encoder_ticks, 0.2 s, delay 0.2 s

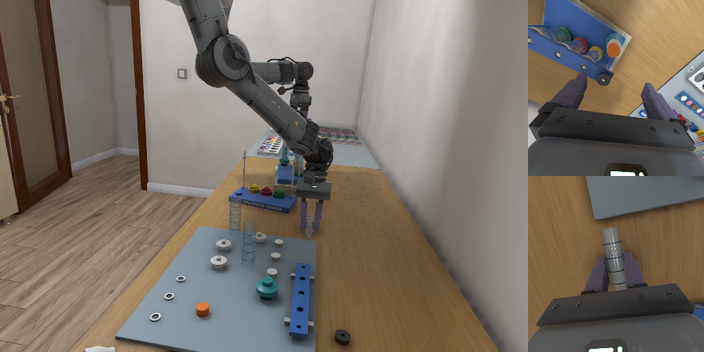R joints 18 2 -49 46 -9 -69 -37, 395 -112 21, 0 -28 -96, -100 -1 0, 29. L joints -14 -6 25 112 3 -97 -4, 310 386 222, 0 0 -100, -42 91 0, 94. Torso joints 710. Base. Camera 375 -958 428, -13 94 -31, 99 16 6
2258,2068,1493,2574,1942,1265,1633,29,1889,1979,2334,3324,2085,944,2003,94,710,0,0,2048

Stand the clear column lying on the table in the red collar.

2233,2092,1511,2651,1926,1232,1636,24,1888,1978,2333,3325,2085,945,2003,94,710,0,0,2048
